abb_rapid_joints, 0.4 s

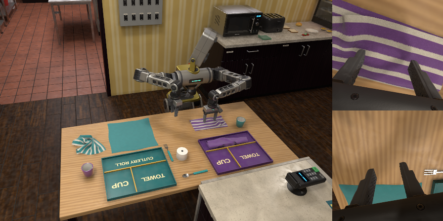R joints 140 54 -124 103 -62 93 -59, 409 -281 157, 0 0 -100, 99 16 0, 40. L joints 104 15 -99 98 103 -84 -98, 401 3 36, 0 0 -100, 3 -100 0, 72. Torso joints 290. Base. Camera 1708 -798 1178, -77 27 -58, 30 95 4
T_ROB_R: MoveAbsJ [139.9,54.2,-123.8,102.5,-62.0,93.4,-58.8], vmax, fine, tool0;
T_ROB_R: g_MoveTo 39.9;
T_ROB_L: MoveAbsJ [104.3,15.4,-98.6,97.7,102.9,-83.5,-97.6], vmax, fine, tool0;
T_ROB_L: g_MoveTo 72.3;
Set_torso [290.0];
Set_base [0.0,0.0,0.0];

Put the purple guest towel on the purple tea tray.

T_ROB_R: MoveAbsJ [139.9,54.2,-123.7,102.5,-62.0,93.4,-58.9], vmax, fine, tool0;
T_ROB_L: MoveAbsJ [103.3,15.2,-101.0,98.4,101.6,-80.9,-97.0], vmax, fine, tool0;
